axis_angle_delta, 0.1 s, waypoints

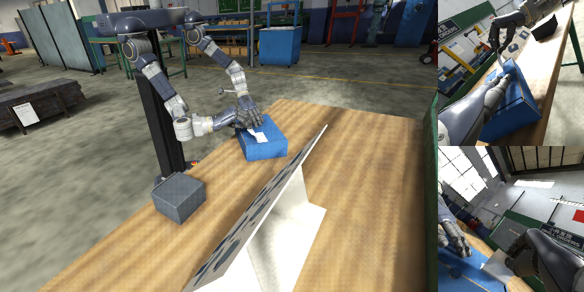R 623 -228 139, 61 55 -57, 42 39 82, 0, tips 15 41 123, 21 52 125, 4 52 125, -12 49 121, -28 49 109. L 536 -66 37, 16 -16 -97, -69 69 -23, 31, tips 55 -104 74, 27 -144 96, 4 -156 99, -18 -146 96, -39 -120 88. Base. Camera 965 -902 521, -49 69 -53, 84 54 -8

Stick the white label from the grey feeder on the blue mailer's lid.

right position: 0.4 0.4 0.1; rotation: 0.67 -0.73 0.14 0.6; gripper: 0.1; thumb: 0.1 1.6 -0.6; index: -0.1 -1.0 -0.4; middle: 0.1 -0.4 -0.2; ring: 0.0 -0.1 0.0; little: 0.0 0.0 0.0
left position: -0.1 0.2 -0.9; rotation: 0.46 0.89 -0.07 2.2; gripper: 1.6; index: 0.0 0.1 0.2; middle: 0.1 0.8 0.9; ring: 0.1 0.2 0.3; little: 0.0 -0.3 -0.4
base: 0.0 0.0 0.0
